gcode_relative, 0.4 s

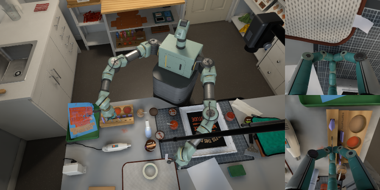R 647 -240 130, 0 0 -100, -99 -12 0, 0, tips 0 -8 146, 7 4 147, -7 4 146. L 646 335 4, 0 0 -100, -23 -97 0, 6, tips 0 11 131, 7 -1 132, -12 -7 133. Base. Camera 945 308 1280, -43 -33 -84, -52 85 -7

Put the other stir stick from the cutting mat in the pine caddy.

T1 G91 G1 X0.4 Y-0.6 Z-14.5 A0.0 B0.0 C0.0 S7.3
T1 M100 (thumb) 0.0 -8.2 2.2
T1 M100 (index) 8.9 6.5 3.4
T1 M100 (middle) -7.7 5.1 3.1
T2 G91 G1 X-18.9 Y27.9 Z20.5 A0.0 B0.0 C0.0 S0.0
